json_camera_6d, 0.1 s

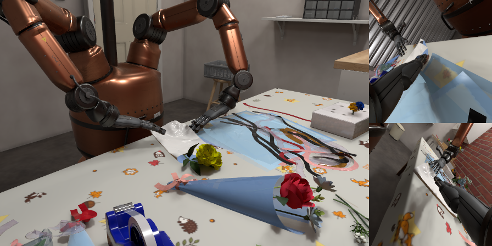R -144 64 925, 19 89 42, 90 -32 28, 24, tips 47 87 62, 23 120 81, 4 129 86, -14 121 82. L 85 39 1083, -8 95 30, 86 -8 50, 25, tips 46 -87 62, 22 -120 82, 4 -129 86, -15 -121 82. Camera 1148, 1 -94 -35
{"right": {"position": [-0.144, 0.064, 0.925], "rotation": [-0.387, -0.326, 0.862, 0.903, -0.323, 0.284], "gripper": 0.024, "thumb": [0.047, 0.087, 0.062], "index": [0.023, 0.120, 0.081], "middle": [0.004, 0.129, 0.086], "ring": [-0.014, 0.121, 0.082]}, "left": {"position": [0.085, 0.039, 1.083], "rotation": [-0.497, -0.302, 0.813, 0.863, -0.081, 0.498], "gripper": 0.025, "thumb": [0.046, -0.087, 0.062], "index": [0.022, -0.120, 0.082], "middle": [0.004, -0.129, 0.086], "ring": [-0.015, -0.121, 0.082]}}

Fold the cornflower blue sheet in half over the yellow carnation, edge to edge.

{"right": {"position": [-0.156, 0.057, 0.954], "rotation": [-0.401, -0.325, 0.857, 0.897, -0.328, 0.296], "gripper": 0.024, "thumb": [0.046, 0.088, 0.062], "index": [0.023, 0.120, 0.082], "middle": [0.004, 0.128, 0.086], "ring": [-0.015, 0.121, 0.082]}, "left": {"position": [0.085, 0.041, 1.083], "rotation": [-0.497, -0.303, 0.813, 0.864, -0.089, 0.496], "gripper": 0.023, "thumb": [0.046, -0.087, 0.062], "index": [0.023, -0.120, 0.081], "middle": [0.004, -0.125, 0.090], "ring": [-0.015, -0.121, 0.083]}}
